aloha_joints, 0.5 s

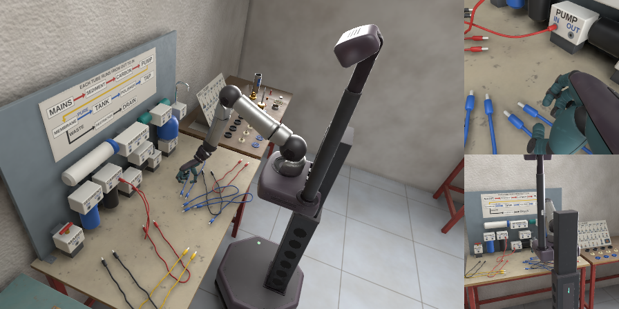R joints 7 69 -7 95 -86 -50 66, 516 62 50, -24 44 -87, 88 48 0, 16, tips 17 25 106, 17 68 108, 6 44 74, -10 41 66, -21 39 60. Torso joints 778. Base. Camera 40 1081 1161, 20 -76 -62, -92 -36 14
[0.121, 1.205, -0.125, 1.667, -1.499, -0.867, 1.152, 0.16, 0.017, 0.025, 0.106, 0.017, 0.068, 0.108, 0.006, 0.044, 0.074, -0.010, 0.041, 0.066, -0.021, 0.039, 0.060, 0.778, 0.000, 0.000, 0.000]

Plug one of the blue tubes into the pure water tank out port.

[0.091, 1.292, -0.082, 1.596, -1.425, -0.822, 1.133, 0.16, 0.017, 0.026, 0.107, 0.017, 0.068, 0.107, 0.006, 0.044, 0.074, -0.010, 0.041, 0.066, -0.021, 0.040, 0.060, 0.778, 0.000, 0.000, 0.000]
